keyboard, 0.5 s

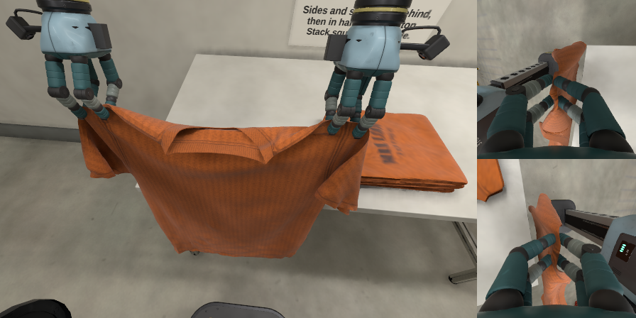R 166 235 251, -3 93 -37, -9 -37 -93, 0, tips 19 -7 130, 19 7 133, -19 2 131, -19 -12 130. L -238 234 292, -4 93 -36, 10 37 93, 0, tips 17 2 129, 19 -12 132, -19 -9 131, -19 6 129. Base. Head 6 52. Camera 1334, 0 78 62, 100 0 0

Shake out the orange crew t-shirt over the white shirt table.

R> d1 f50 w49 i10 l1 L> a6 f51 w49 i10 q1 l1
